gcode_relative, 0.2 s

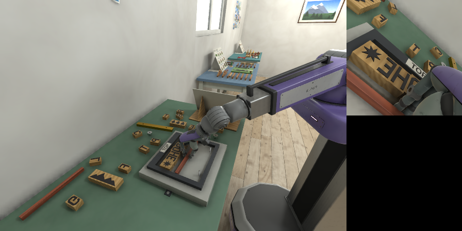R 633 191 45, -3 1 -100, 95 -32 -3, 7, tips 15 34 122, 24 56 121, 6 56 123, -8 28 64, -17 31 56. Base. Camera 609 737 536, 13 -87 -48, -99 -15 -1

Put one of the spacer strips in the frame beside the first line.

G91 G1 X-1.0 Y-0.1 Z1.0 A0.0 B0.0 C0.0 S0.0
M100 (thumb) -0.4 -8.6 4.2
M100 (index) 0.4 3.9 1.0
M100 (middle) 0.0 4.7 2.1
M100 (ring) 0.2 -0.1 0.9
